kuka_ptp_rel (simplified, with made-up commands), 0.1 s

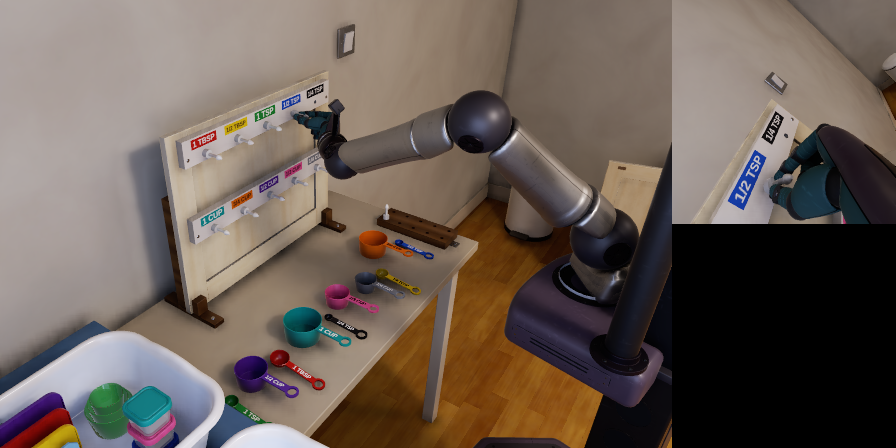R joints -49 49 -41 84 84 -40 49, 758 119 393, 99 14 -1, 14 -99 -1, 0, tips 15 37 125, 17 55 126, 6 44 67, -10 42 59, -21 40 54. Torso joints 650. Base. Camera -231 987 904, 60 -60 -52, -70 -71 1

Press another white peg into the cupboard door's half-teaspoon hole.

PTP_REL {A1 0.41, A2 0.33, A3 0.23, A4 -0.80, A5 0.39, A6 0.07, A7 -0.53}
GRIP(0.1)
SET_thumb({thumb_x 0.1, thumb_y 0.9, thumb_z -0.3})
SET_index({index_x 0.3, index_y -1.6, index_z -0.2})
